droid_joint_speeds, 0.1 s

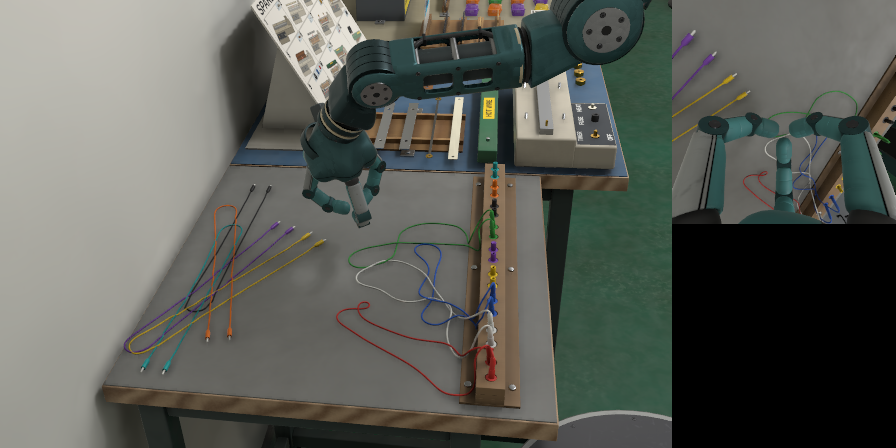R joints -9 16 69 -21 -57 -162, 493 8 64, -13 -20 -97, -99 10 11, 14, tips 0 -15 136, 13 8 136, -13 8 136. Torso joints 833. Base. Camera 330 978 677, 16 -83 -54, -99 -16 -6

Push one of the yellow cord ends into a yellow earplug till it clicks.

[-0.03, -0.24, 0.48, 0.02, -0.17, -0.05, 0.90, 0.000, 0.000, 0.000, 0.000, 0.000, 0.000, 0.000, 0.000, 0.000, 0.000, 0.150, 0.000, 0.00]
